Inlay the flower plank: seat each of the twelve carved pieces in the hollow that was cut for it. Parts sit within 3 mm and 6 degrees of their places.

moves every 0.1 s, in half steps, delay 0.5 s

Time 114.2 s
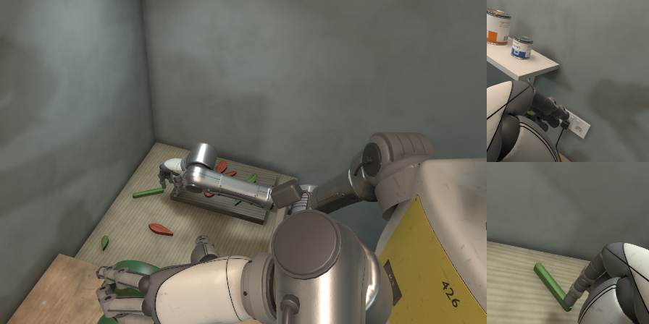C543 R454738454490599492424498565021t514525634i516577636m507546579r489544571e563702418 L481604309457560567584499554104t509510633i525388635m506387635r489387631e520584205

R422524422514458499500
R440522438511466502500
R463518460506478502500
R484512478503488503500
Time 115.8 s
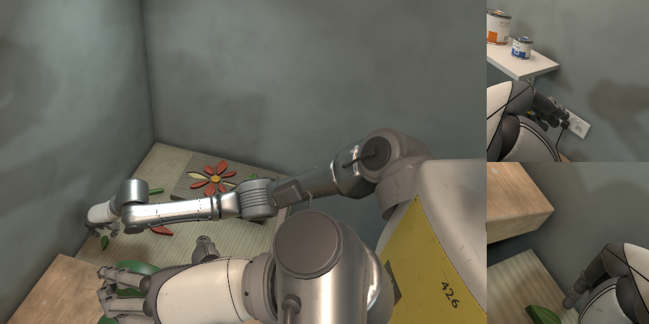C543 R413751417497599514400498495016t515528634i516572635m507547580r489544571e526689408 L482604309457560567584499554104t509510633i525388635m506387635r489387631e520584205

Rt500499500i500499500
Rt500504499i501496498m500500499
Rt501509498i502492497m500500496r500500497
Rt501512497i502490497
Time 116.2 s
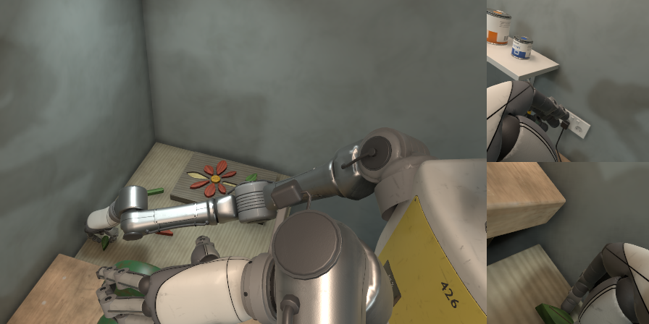C543 R412756416497599514400498495010t515531634i517567635m507547580r489544571e524688405 L482604309457560568584499554104t509510633i525388635m506387635r489387631e520584205

Rt501512497m500500497r500500497
R501494498t501511497i501490497m500500497r500500497
R501484498t501511497i501489497m500500497r500500497
R504468498t501511497m500500497r500500497
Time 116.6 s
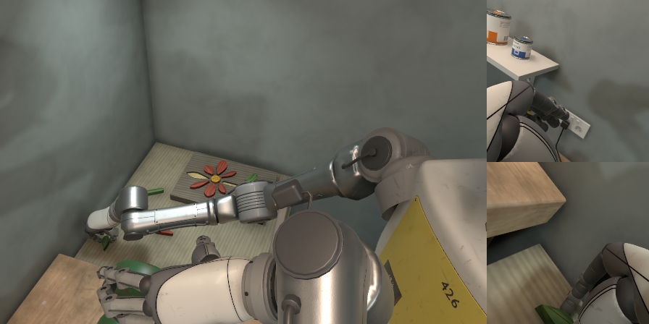C543 R412756416497599514400497495008t515531634i517565635m507548580r489544571e524688405 L482604309457560568584499554104t509510633i525388635m506387635r489387631e520584205

R506448500t501511497m500500497r500501497
R508430499498500499500
R521420497497496495500t501511497m500500497r500501497
R538422499496494489500
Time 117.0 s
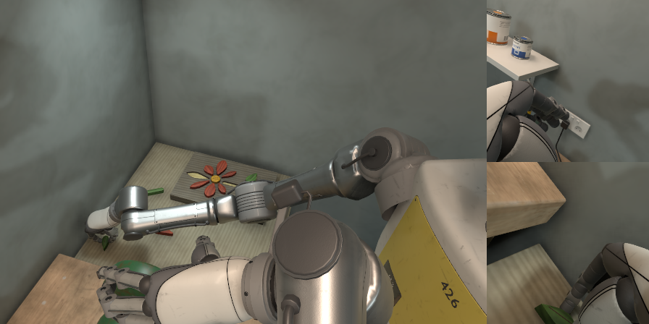C543 R412755416497599514400497495007t516533634i517565635m507548575r489544566e524688405 L482604309457560568584499554104t509510633i525388635m506387635r489387631e520584205

R561434500495490485500t501511497m500500497r500501498
R581448501490488481500
R597466504488486477500
R601476508490484478500
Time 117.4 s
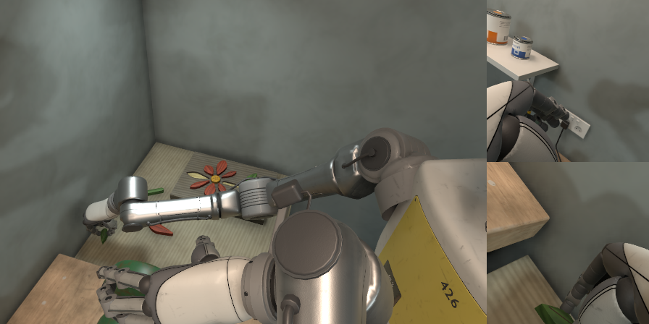C543 R413744416497599513400498495007t516533634i517564636m507548572r489545563e527688409 L482604309457560568584499554104t509510633i525388635m506387635r489387631e520584205

R605484513490482481500
R608488516490484484500
R610490523490484487500
R613492528492484491500
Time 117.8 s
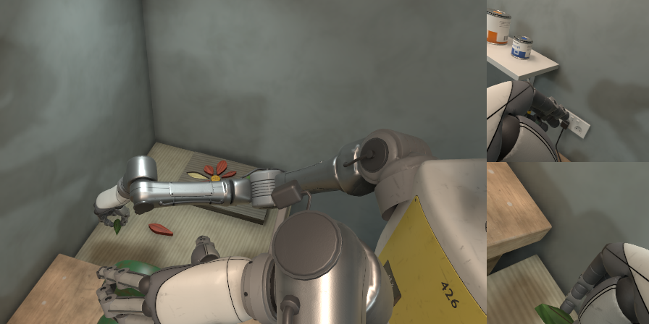C543 R427732416507599509401508488007t516533634i517564636m507548569r489546561e534689418 L482604309458560568584499554104t509510633i525388635m506387635r489387631e520584205

R616494537495484496500
R620496545497484500500
R622500552499484504500
R624504559502484507500
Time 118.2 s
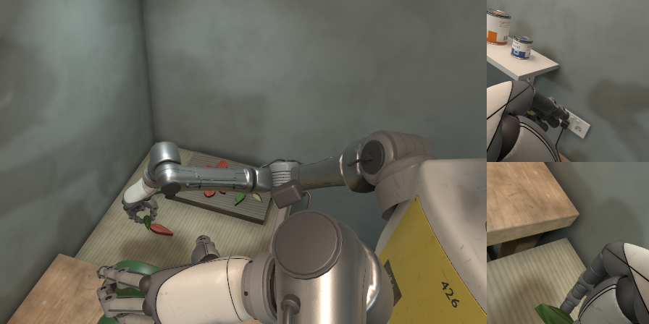C543 R446729418516599505404517477007t516533634i517564636m507548569r489546561e547690428 L482604309458560568584499554104t509510633i525388635m506387635r489387631e520584205

R627508567505484512500
R629510574508484515500
R632516579510484519500
R631524584512484523500e649464486
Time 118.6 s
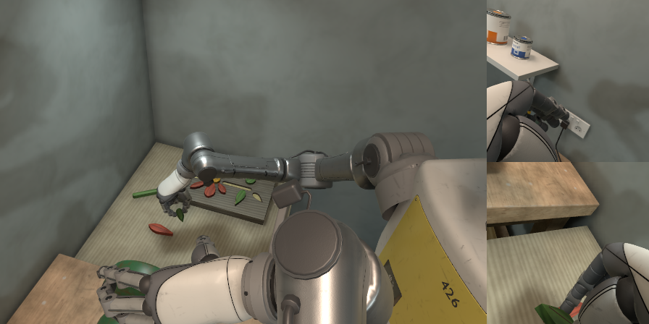C543 R472728427518598504408518465007t516533634i517564636m507548569r489546561e568689439 L482604309458560568584499554104t509510633i525388635m506387635r489387631e520584205

R633536588513486525500e643464472
R628542587516486524500e625460471
R609544576516488522500e596464474
R585540560513490516500e564472478
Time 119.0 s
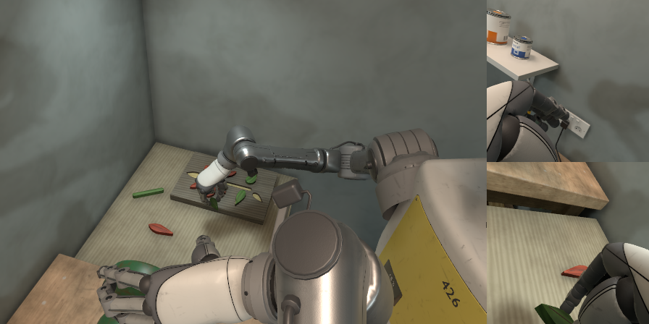C543 R497730442507599510411511455007t516533634i517564636m507548569r489546561e598684445 L482604309458560568584499554104t509510633i525388635m506387635r489387631e520584204

R554532536508494509500e533486486
R527520518505498504500
R512510505
hold
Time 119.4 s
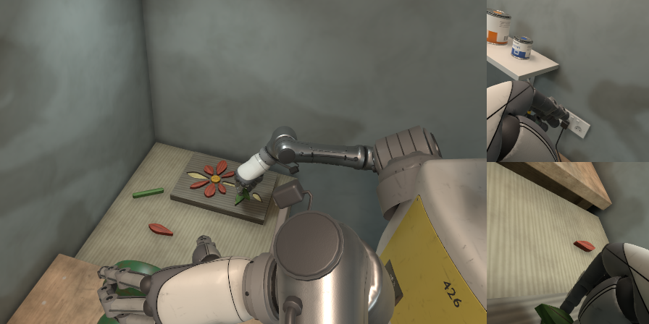C543 R523738460488597519416500446007t516533634i517564636m507548569r489546561e628675441 L482604309457560568584499554104t509510633i525388635m506387635r489387631e520585204

hold
hold
hold
R500504500499500504500
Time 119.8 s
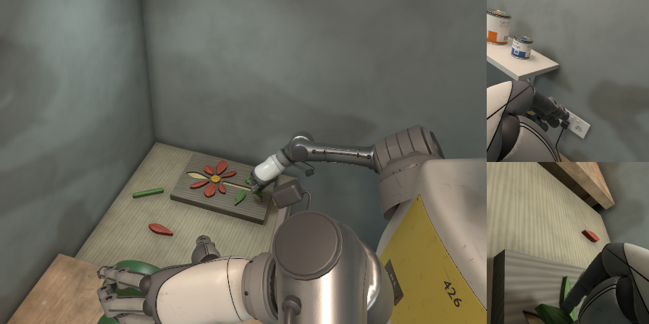C543 R532744468480595523418497443007t516533634i517564636m507548569r489546561e637672437 L482604309457560568584499554104t509510633i525388635m506387635r489387631e520585204

R500512500498498509500
R500516500
R501514498499500502500
R503510497498500499500
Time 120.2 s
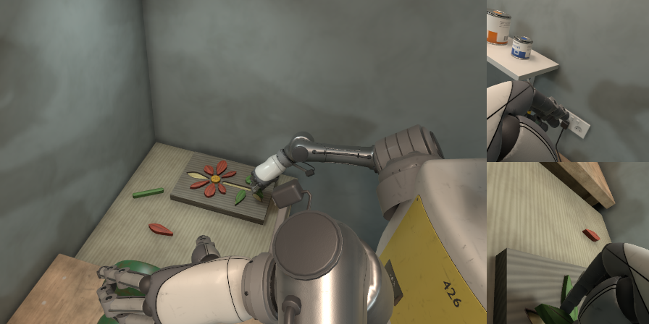C543 R533744468481595524418497443007t516533634i517564636m507548569r489546561e637672437 L482604309457560568584499554104t509510633i525388635m506387635r489387631e520585204

R504508498497500497500
R503504500494500495500
R503502500491500495500
R500502500488500492500
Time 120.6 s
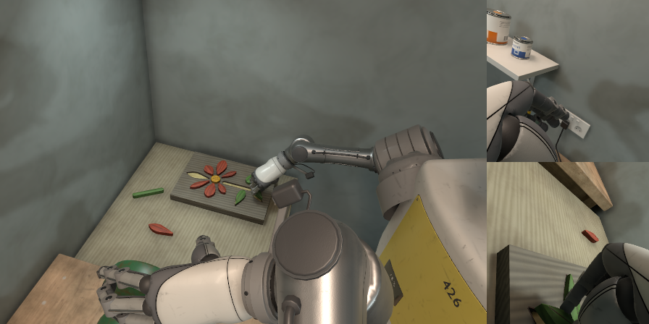C543 R532747468477595522418494443007t516533634i517564636m507548569r489546561e637673436 L482604309457560568584499554104t509510633i525388635m506387635r489387631e520585204

R499502502487500491500
R499502502488500490500
R499500502489500491500
hold
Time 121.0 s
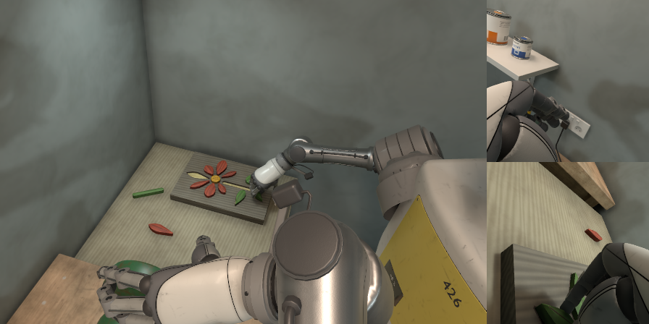C543 R532748467480596519418494443007t516533634i517564636m507548569r489546561e636673437 L482604309457560568584499554104t509510633i525388635m506387635r489387631e520585204

R502498501
hold
hold
R501498498498500499500t501508498i501492497m500501499r500501500
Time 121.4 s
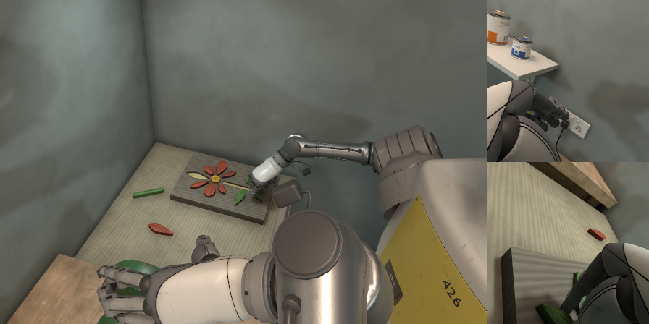C543 R532749468486598511418494443007t516533634i517564636m507548569r489546561e632672441 L482604309457560568584499554104t509510633i525388635m506387635r489387631e520585204

Rt500503499i500497499m500500499r500501500
Rt500499500i500501500m500499500r500499500
Rm500499501r500499500
Rt500499500i500501500
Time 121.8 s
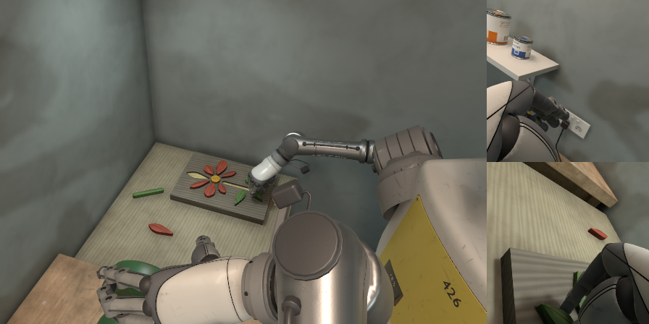C543 R532749468487599509418494443007t516533634i517564636m507548569r489546561e630671443 L482604309457560568584499554104t509510633i525388635m506387635r489387631e520585204

Rt500499500
Rt500497500i500503500
R501494498t499493500i500507500m500500502r500499503
R501486498t499492500r500499506
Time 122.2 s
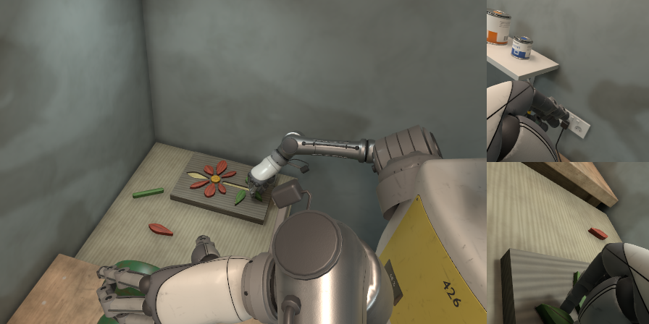C543 R532749468488599508418495443009t515532634i517566636m507548568r489546561e630671443 L482604309457560567584499554104t509510633i525388635m506387635r489387631e520585204

R501474498t499496500i499504500m500499507r500498508
R498460496498502499500t500501500m499500507r500499506
R491450492495506496500t501503500m499500507r500499504
R471450485486516488500m500500505r500500502
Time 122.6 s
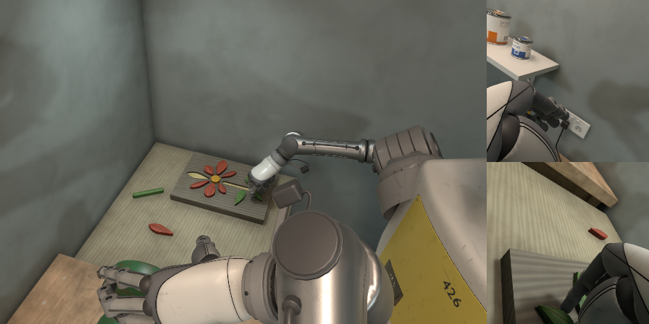C543 R532749468488599508418495443012t515530634i517568636m507548569r489545561e630671443 L482604309457560568584499554104t509510633i525388635m506387635r489387631e520585204

R446456477479526482500m500500502r500500502
R420468468470540474500m500500502
R405478463465548467500
R397482464463554466500
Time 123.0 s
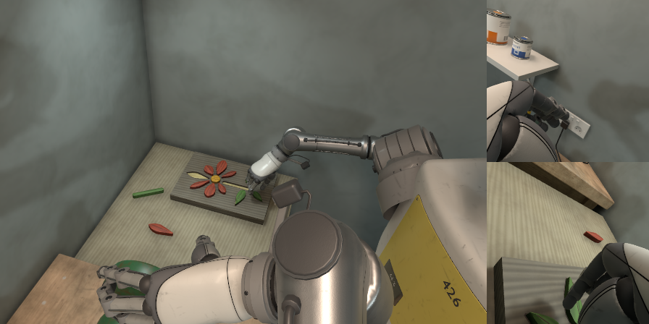C543 R532745468488599508417495444019t514525634i516574636m507547575r489543569e631669444 L482604309457560568584499554104t509510633i525388635m506387635r489387631e520585204

R398482465466558468500
R401484471469558471500
R405486476473558477500
R408490484479560482500e417538484
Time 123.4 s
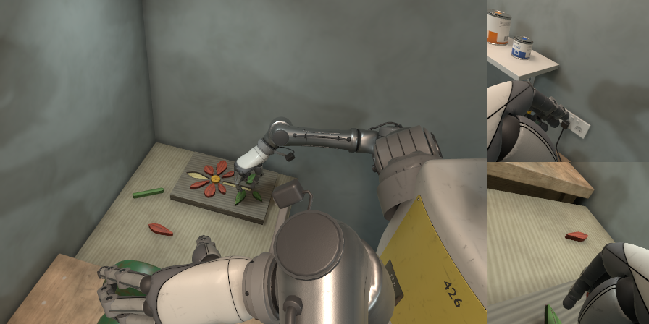C543 R519736462504600491407500465017t515527634i516574636m507546580r489543571e623667450 L482604309457560567584499554104t509510633i525388635m506387635r489387631e520585204

R413496491482560487500
R416498499487560494500
R420500507493560499500
R423504516498560506500
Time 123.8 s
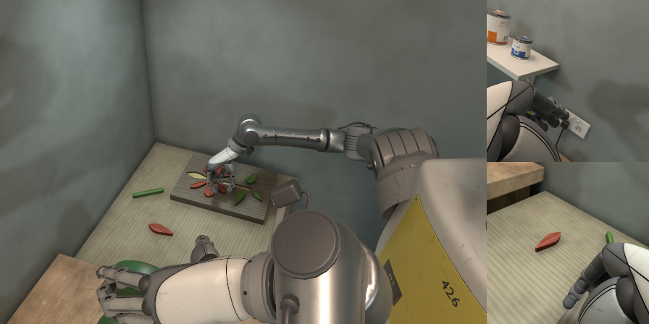C543 R498733454517591463402519502017t515527634i516574636m507546580r489543571e602672454 L481604309457560567584499554104t509510633i525388635m506387635r489387631e520584204

R425508523500562513500
R430518529503562521500
R432526536508562528500
R436538540511560533500
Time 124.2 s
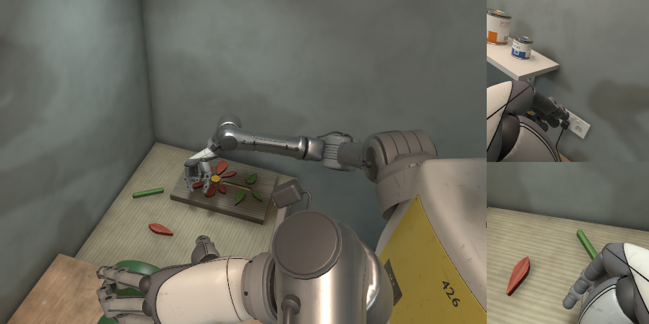C543 R479732453505585447413530539017t515527634i516574636m507546580r489543571e587680450 L481604309457560567584499554104t509510633i525388635m506387635r489387631e520584204

R441548541511556536500
R452552535511548533500
R462548526511536528500
R480538514509524521500
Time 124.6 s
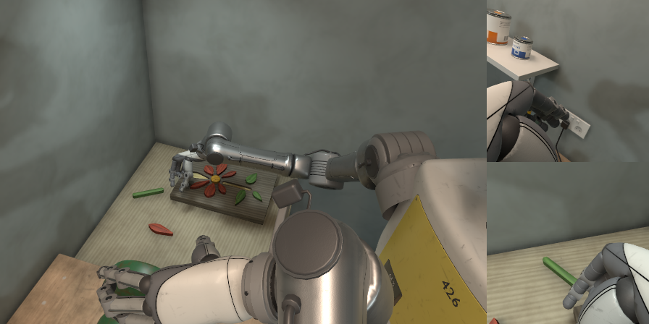C543 R464734458479583449432525569017t515527634i516574636m507546580r489543571e578689440 L482604309457560567584499554104t509510633i525388635m506387635r489387631e520584204

R492526506506514511500
R502512501503506505500
hold
hold
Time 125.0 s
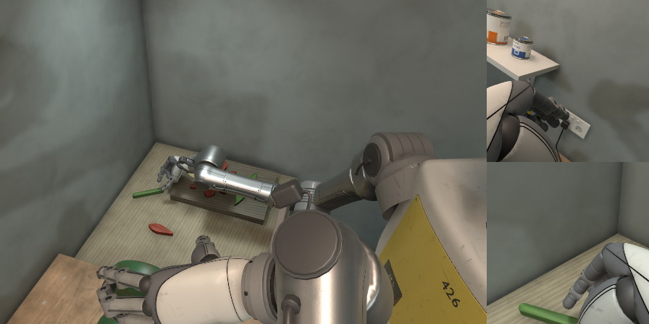C543 R448744468441576471462506592017t515527634i516574636m507546580r489543571e568701420 L481604309457560567584499554104t509510633i525388635m506387635r489387631e520584205

hold
R490508499t500501500i500497499
R476520500t500504501i500494500
R467526498
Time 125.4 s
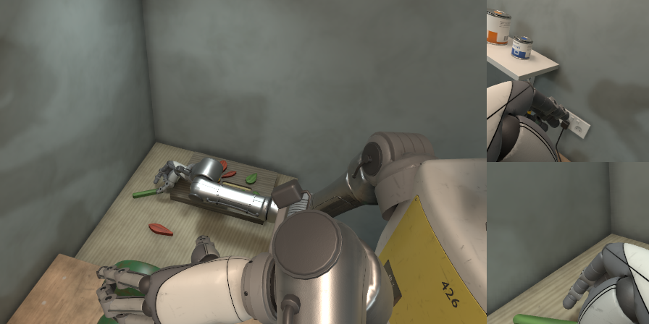C543 R445748470434572478469501595017t515527634i516574636m507546580r489543571e561704410 L482604309457560567584499554104t509510633i525388635m506387635r489387631e520584205

R470528495t501505500i501495500
R478520495t501506500i501494500
R488512495t501506500i501494500
Rt501505500i500494500
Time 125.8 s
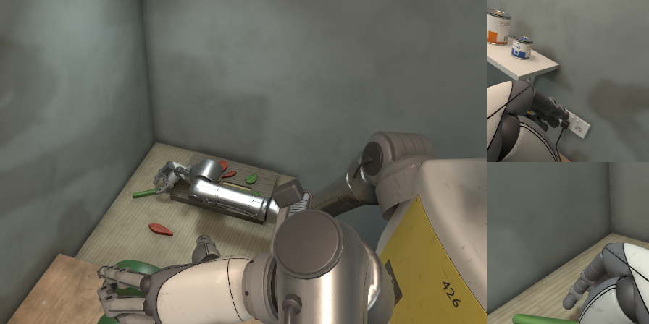C543 R444750470434572478469501595016t515527634i516572635m507546580r489543571e560704410 L482604309457560567584499554104t509510633i525388635m506387635r489387631e520584205

Rt501506500i500494500
Rt500504499i500496499
Rt501508497i502492497m500500498r500500498
Rt501512496i502488495m500500496r500500497
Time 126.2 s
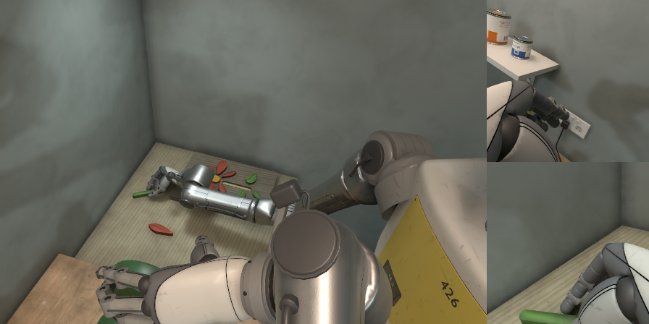C543 R438756469434572478469501595006t516534635i517565636m507547580r489543571e552702409 L481604309457560567584499554104t509510633i525388635m506387635r489387631e520584205

Rt501512496r500500497
Rt501513496i502488496m500500496r500500497
R501494498t501513496m500500497r500500497
R501482498t501513496m500500497r500500497
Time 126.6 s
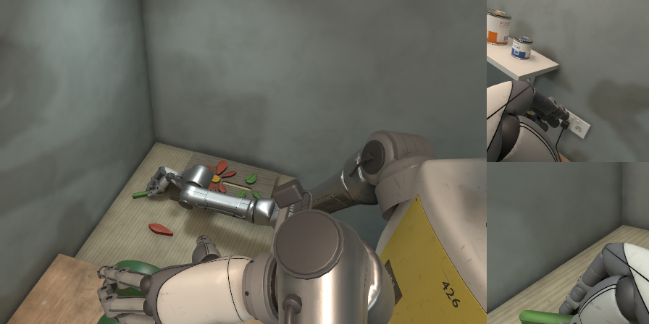C543 R437756469434572478469501595002t516536635i517563636m507547580r489543571e550702408 L482604309457560568584499554104t509510633i525388635m506387635r489387631e520584205

R501464498t501512497m500500497r500500497
R506444500t501512496m500500497r500501497
R511430499501502498500t501512496m500500497r500501497
R528428501501506498500t501512496m500500497
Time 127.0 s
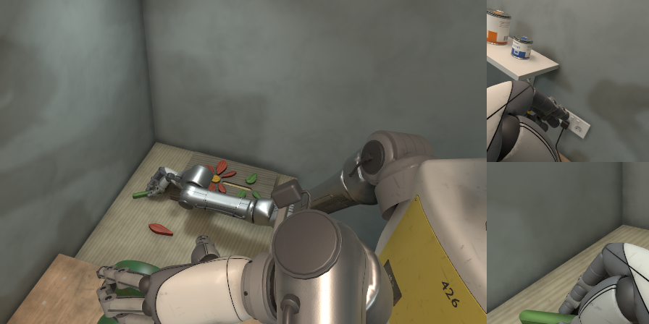C543 R437756469434572478469501595001t516537634i518562636m507547576r489543567e550702408 L482604309457560568584499554104t509510633i525388635m506387635r489387631e520584205

R548436502501510498500t501512497i501487496m500500497r500501498
R577458506501518498500t501512497m500501498
R603480509500524497500t501512496m500501498r500501499e566526467
R620494511500526497500t501513496m500501499r500502499
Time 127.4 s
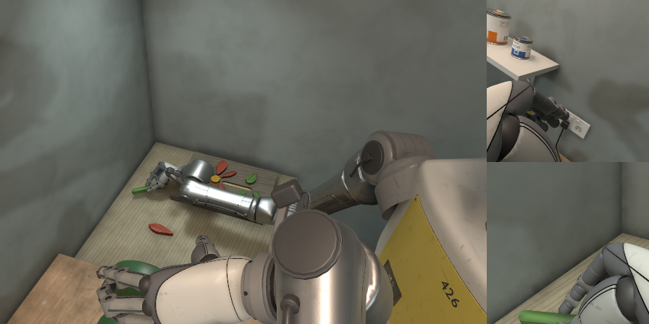C543 R438748469434572478470501595001t516537634i518562636m507547572r489544563e553702409 L481604309457560568584499554104t509510633i525388635m506387635r489387631e520584205

R626496513501528496500t501513496e583522468
R629498513501528496500t501512496e599512493
R627500512501528496500t501512496e608502509
R627504512498528496500t501512496e607494510
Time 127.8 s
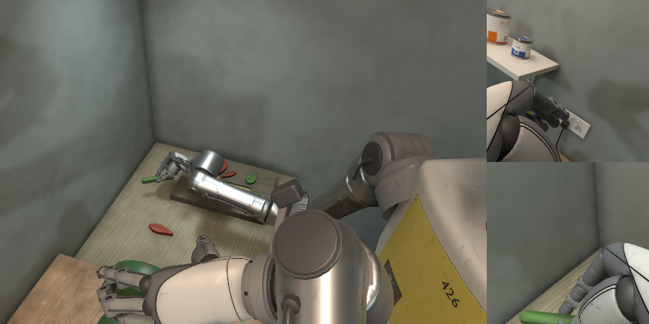C543 R447738470434573484477500597002t516537635i517562636m507547569r489545561e561706406 L482604309457560568584499554104t509510633i525388635m506387635r489387631e520584205

R627510512498528496500t501512496e603488509
R624516512498528496500t501512496e600484510
R620520511500528494500t501512496e590482506
R602522511498524496500t500512496e574482503
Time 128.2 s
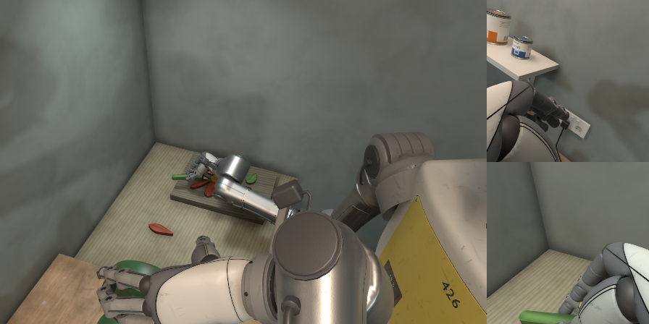C543 R475737474434575499499500600002t516537634i517562636m507548568r489547560e580710401 L482604309458560568584499554104t509510633i525388635m506387635r489387631e520584205

R580522508500518497500t500512496e559482506
R551516505500510497500t500512496e538486511
R527512502498506499500t500513497e521490513
R510506501500502500500t500513497e508494509
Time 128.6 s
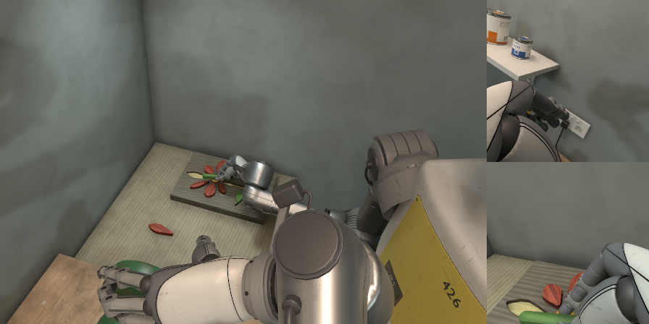C543 R501739477438577512519500598002t516537634i517562636m507548568r489547560e602708403 L482604309457560568584499554104t509510633i525388635m506387635r489387631e520584205

Rt500513496
Rt500512496
Rt500512496i502487495
Rt500512496
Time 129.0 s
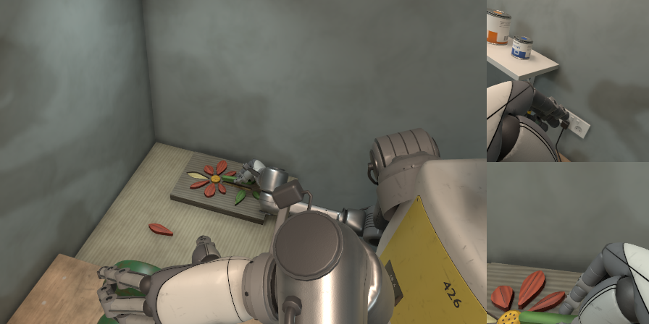C543 R515743479441579519530500595002t516537634i517562636m507548568r489547560e615705404 L482604309457560568584499554104t509510633i525388635m506387635r489387631e520585205

R501506498504504498500t500512496
R501514498505506497500t500513497i502488496
R503516497505504497500t500513497
R503514497t500513497
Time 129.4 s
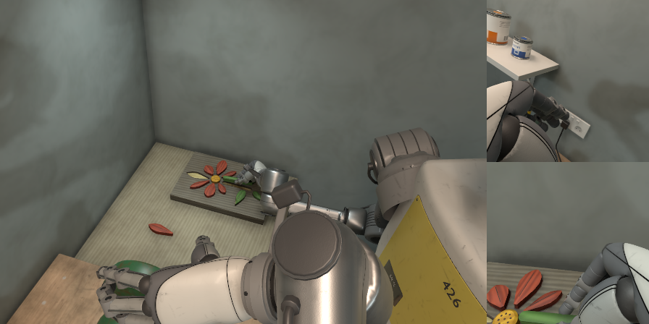C543 R516744479441578519531500595002t516537634i517562636m507548568r489547560e616704405 L481604309457560568584499554104t509510633i525388635m506387635r489387631e520584205

R501512498502500501500t500513496
R501508498500500503500t500512496
R501506498500500506500t500512496e502498504
R500506500502500507500t500512496i502487495e508494509
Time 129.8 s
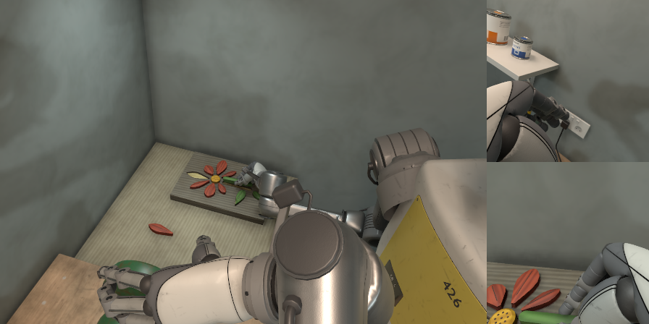C543 R516746480443579523533497594002t516536635i517561636m507548568r489547560e614705403 L482604309457560568584499554104t509510633i525388635m506387635r489387631e520584205

R503504500502500507500t500512496e509494511
R504504498502500510500t500512496e510496506
R504504498502500510500t500513496i502488496
R504502498502500507500t500513496
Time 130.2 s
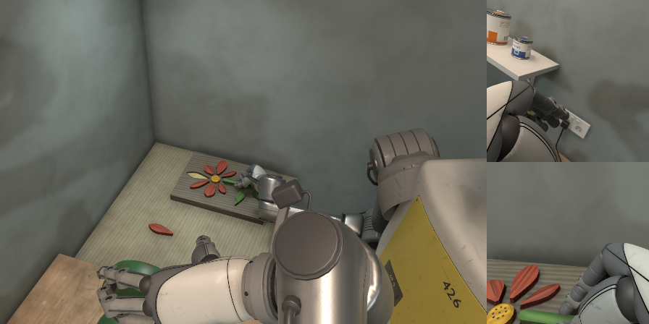C543 R516748479442578523533497594002t516537635i517562636m507548568r489547560e613705402 L482604309457560568584499554104t509510633i525388635m506387635r489387631e520584205

R504500498502500504500t500513496
Rt500513497
Rt500512497
Rt500512496
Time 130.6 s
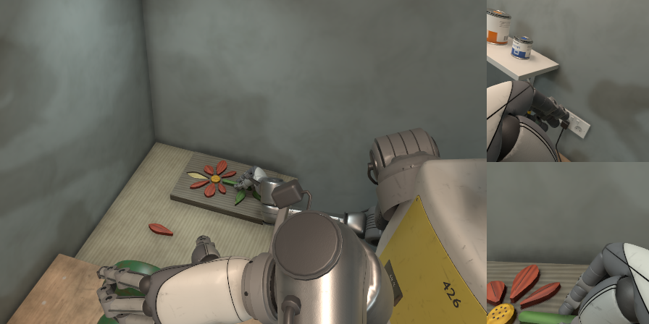C543 R516750479438574525534497594002t516536634i517561635m507548568r489547560e616704403 L482604309457560568584499554104t509510633i525388635m506387635r489387631e520584205

Rt500512496
Rt500509498i502490497
R501500498502500501500t500503499i501497499
Rt500499500i500501500
hold
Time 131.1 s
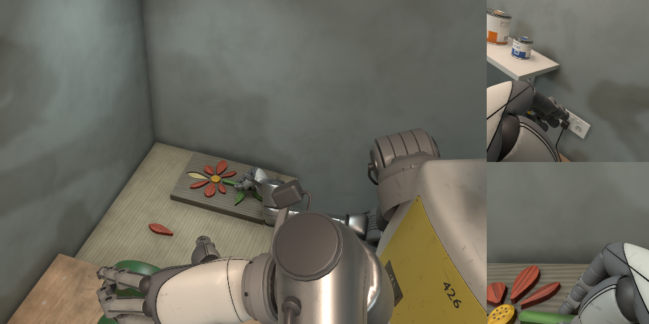C543 R516750479436572525534497594002t516537634i517562636m507548568r489547560e616704402 L482604309457560568584499554104t509510633i525388635m506387635r489387631e520584205

Rt500498500
Ri500500499
Rt499496500i499502499
R503498500t499492500i499507499m500499503r500499503
R503496500t498488500i499511499m500500505r500497506
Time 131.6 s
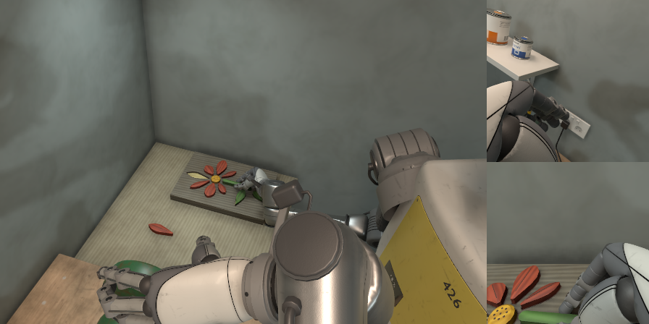C543 R516750479435572526534497594003t516536634i517564636m507548568r489547560e616705402 L482604309457560568584499554104t509510633i525388635m506387635r489387631e520584205

R501488498t497484500i499511500m500497506r500497507
R500476500t497482499i500510500m500499507r500498507
R500458500t498488500i500509501m500501505
R503444500t499495500i500508500m500501505r500500503e513490516
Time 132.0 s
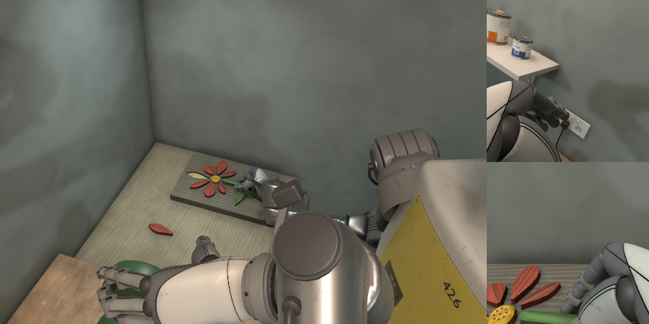C543 R516750479435572526534497594005t516535634i517565635m507548568r489547560e616705402 L482604309457560568584499554104t509510633i525388635m506387635r489387631e520585205

R503438497499500502500t500501500e514488520
R501442498t500502500r500500501e510490519
R501458498e505494512
R501474498
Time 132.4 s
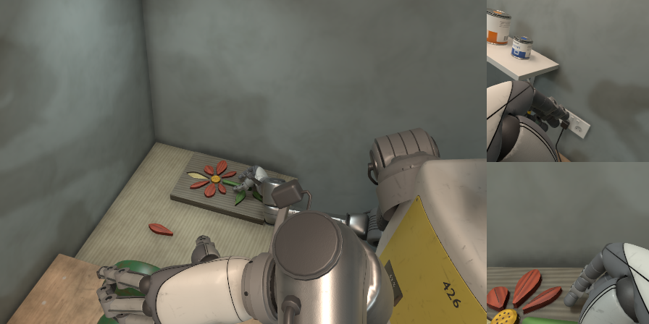C543 R516747480436572526534497594029t513517633i516579635m507546576r489543569e617704402 L482604309457560568584499554104t509510633i525388635m506387635r489387631e520585205

R501488498
hold
hold
R498500496
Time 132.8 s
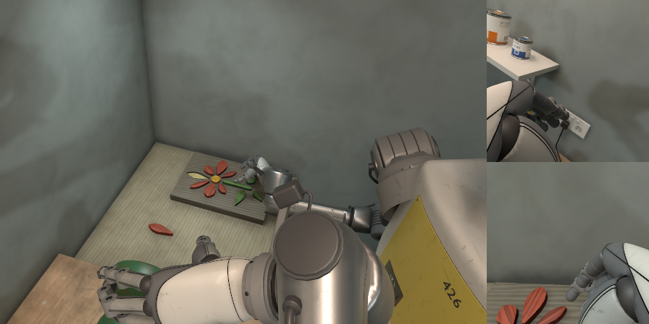C543 R516735479435572525534497594034t513515634i516585635m507547580r489544571e620702405 L482604309457560568584499554104t509510633i525388635m506387635r489387631e520584205

R474510481497500500500e480506504
R437526451489500501500e453512512
R396538418482500500500e421518519
R365542387479498497500e391520525
R350538365480498493500e369516527
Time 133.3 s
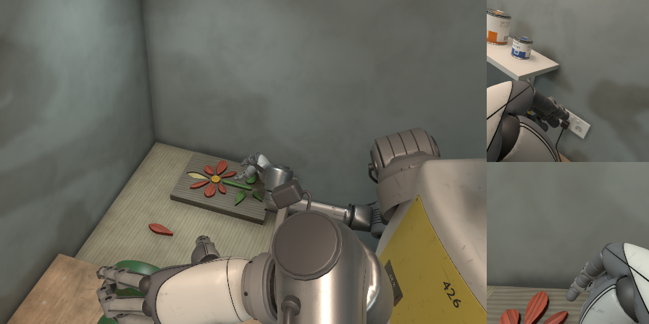C543 R516733479435572525534498594034t513515634i516585635m507547580r489543571e620702406 L482604309457560568584499554104t509510633i525388635m506387635r489387631e520584205

R353522358486500488500e353508527
R368502362493500486500e347498524
R389486381500502487500e355486521
R413474404509502489500e369478517
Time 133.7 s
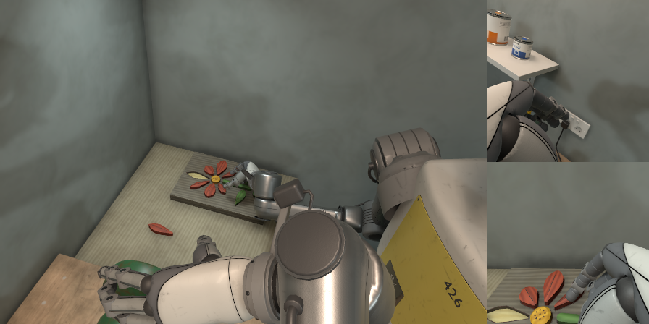C543 R504738470435573520534504594034t513516634i516585635m507547580r489544571e611704408 L482603309457560567584499554104t509510633i525388635m506387635r489387631e520584205

R437468432512504492500e393476514
R458472456511504494500e421480509
R479480479505502497500e454486505
R494490492
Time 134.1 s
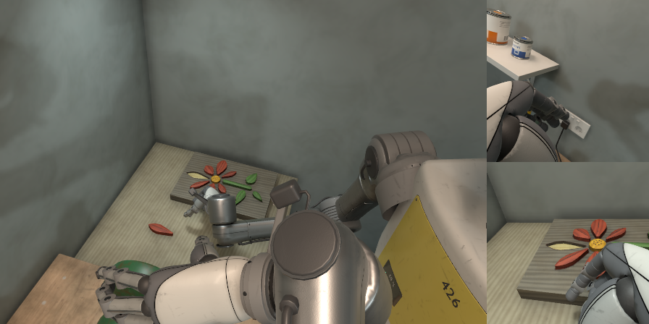C543 R474744442440579513535511593034t513516634i516585635m507547580r489544571e582706413 L481604309457560567584499554104t509510633i525388635m506387635r489387631e520584205

hold
hold
hold
R496512502t500501500i500498500e496506483
